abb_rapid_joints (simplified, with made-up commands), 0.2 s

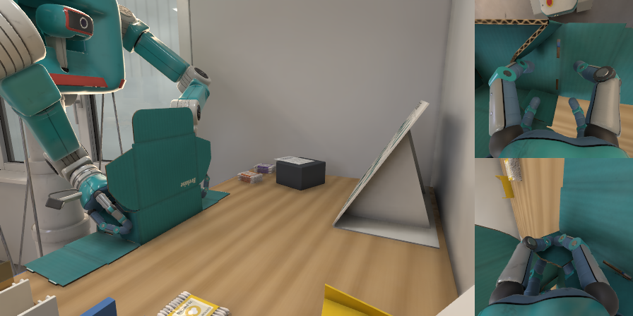R joints 61 12 -128 97 7 -94 14, 363 -134 818, 81 -13 -58, -29 77 -57, 2, tips 0 -8 122, 8 0 123, 0 7 122, -7 0 122. L joints 46 26 -77 88 53 -63 17, 376 63 819, 4 -21 -98, -57 80 -20, 77, tips 0 46 123, 46 0 123, 0 -44 123, -47 0 123. Torso joints 592. Base. Camera 747 -558 1057, -33 92 -20, 94 33 -2
T_ROB_R: MoveAbsJ [60.9,12.2,-128.0,96.5,6.7,-94.0,13.7], v10, fine, tool0;
T_ROB_R: g_MoveTo 1.8;
T_ROB_R: Set_thumb [0.0,-8.1,122.4];
T_ROB_R: Set_index [7.8,0.0,122.9];
T_ROB_R: Set_middle [0.0,7.1,122.5];
T_ROB_R: Set_ring [-7.2,0.0,122.5];
T_ROB_L: MoveAbsJ [45.8,26.1,-76.8,88.1,52.8,-63.1,17.3], v10, fine, tool0;
T_ROB_L: g_MoveTo 76.7;
T_ROB_L: Set_thumb [0.0,46.5,123.0];
T_ROB_L: Set_index [45.9,0.0,122.8];
T_ROB_L: Set_middle [0.0,-43.6,122.8];
T_ROB_L: Set_ring [-46.5,0.0,122.9];
Set_torso [591.7];
Set_base [0.0,0.0,0.0];

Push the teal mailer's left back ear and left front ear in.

T_ROB_R: MoveAbsJ [59.3,10.5,-129.2,93.5,5.5,-95.4,14.1], v60, fine, tool0;
T_ROB_R: g_MoveTo 0.0;
T_ROB_R: Set_thumb [0.0,6.0,113.3];
T_ROB_R: Set_index [-15.2,0.0,107.1];
T_ROB_R: Set_middle [0.0,-15.4,106.7];
T_ROB_R: Set_ring [15.1,0.0,106.7];
T_ROB_L: MoveAbsJ [46.0,27.2,-77.0,88.8,53.3,-62.7,17.2], v30, fine, tool0;
T_ROB_L: g_MoveTo 83.4;
T_ROB_L: Set_thumb [0.0,47.1,123.5];
T_ROB_L: Set_index [46.7,0.0,122.6];
T_ROB_L: Set_middle [0.0,-51.1,122.8];
T_ROB_L: Set_ring [-46.7,0.0,123.3];
Set_base [0.1,0.0,0.0];
